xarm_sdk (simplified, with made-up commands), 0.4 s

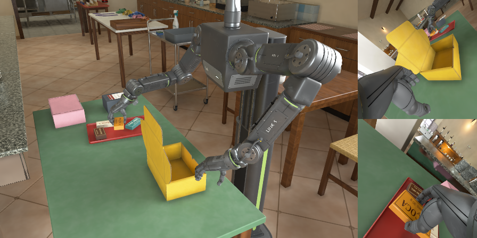R 507 -288 70, 0 0 -100, 100 -7 0, 43, tips 13 9 105, 17 65 105, 3 65 105, -11 64 102, -23 62 92. L 276 370 152, 13 -11 -99, -74 64 -17, 52, tips 13 -7 105, 18 -72 105, 3 -72 105, -10 -73 102, -23 -75 92. Base. Camera 611 1112 796, -26 -85 -46, -96 29 0
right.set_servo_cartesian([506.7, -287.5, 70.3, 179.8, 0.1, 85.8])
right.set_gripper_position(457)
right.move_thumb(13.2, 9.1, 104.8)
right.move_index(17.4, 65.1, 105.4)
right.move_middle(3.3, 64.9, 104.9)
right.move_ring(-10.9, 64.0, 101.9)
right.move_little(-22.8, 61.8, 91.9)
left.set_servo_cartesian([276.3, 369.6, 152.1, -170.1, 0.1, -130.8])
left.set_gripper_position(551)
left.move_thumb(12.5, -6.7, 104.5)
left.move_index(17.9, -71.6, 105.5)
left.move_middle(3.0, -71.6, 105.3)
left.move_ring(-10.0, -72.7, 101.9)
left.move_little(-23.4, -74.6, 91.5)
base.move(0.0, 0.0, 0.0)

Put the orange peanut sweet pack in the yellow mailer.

right.set_servo_cartesian([428.8, -214.1, 117.7, 179.9, 0.0, 101.2])
right.set_gripper_position(299)
right.move_thumb(12.0, 22.0, 103.2)
right.move_index(17.4, 57.8, 104.7)
right.move_middle(3.3, 61.7, 104.4)
right.move_ring(-10.6, 61.6, 102.1)
right.move_little(-22.6, 61.5, 91.9)
left.set_servo_cartesian([276.0, 369.7, 152.2, -170.1, 0.1, -130.8])
left.set_gripper_position(553)
left.move_thumb(12.6, -7.4, 104.5)
left.move_index(17.9, -71.7, 105.5)
left.move_middle(3.1, -70.9, 105.4)
left.move_ring(-10.9, -72.1, 101.9)
left.move_little(-23.3, -74.6, 91.5)
base.move(0.2, -0.1, 0.0)
